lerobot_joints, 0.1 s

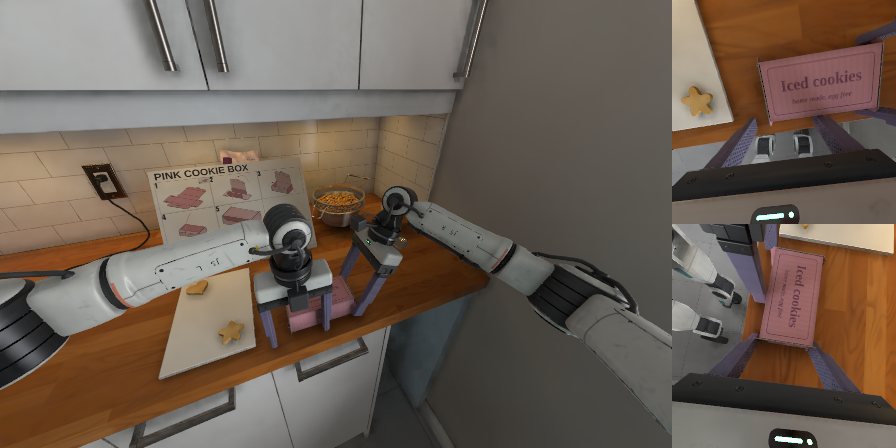R joints 66 36 -58 81 -91 91 -59, 525 -143 22, -6 42 -91, 99 14 0, 93. L joints 84 9 -84 85 -98 94 82, 455 -15 20, 2 0 -100, 12 -99 0, 99. Torso joints 376. Base. Camera 157 -21 458, 83 -20 -52, -23 -97 0
{"right_j1.pos": 66.2, "right_j2.pos": 36.1, "right_j3.pos": -57.7, "right_j4.pos": 80.6, "right_j5.pos": -90.6, "right_j6.pos": 90.8, "right_j7.pos": -58.6, "right_grip.pos": 73, "left_j1.pos": 83.7, "left_j2.pos": 8.8, "left_j3.pos": -84.2, "left_j4.pos": 85.2, "left_j5.pos": -97.7, "left_j6.pos": 94.3, "left_j7.pos": 82.3, "left_grip.pos": 78, "t1.pos": 376.0, "forward.pos": 0.0, "left.pos": 0.0, "turn_left.pos": 0.0}

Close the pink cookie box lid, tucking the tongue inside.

{"right_j1.pos": 66.2, "right_j2.pos": 36.0, "right_j3.pos": -57.8, "right_j4.pos": 80.6, "right_j5.pos": -90.7, "right_j6.pos": 90.8, "right_j7.pos": -58.7, "right_grip.pos": 66, "left_j1.pos": 83.9, "left_j2.pos": 9.4, "left_j3.pos": -84.5, "left_j4.pos": 88.8, "left_j5.pos": -99.0, "left_j6.pos": 94.1, "left_j7.pos": 85.6, "left_grip.pos": 78, "t1.pos": 376.0, "forward.pos": 0.0, "left.pos": 0.0, "turn_left.pos": 0.0}
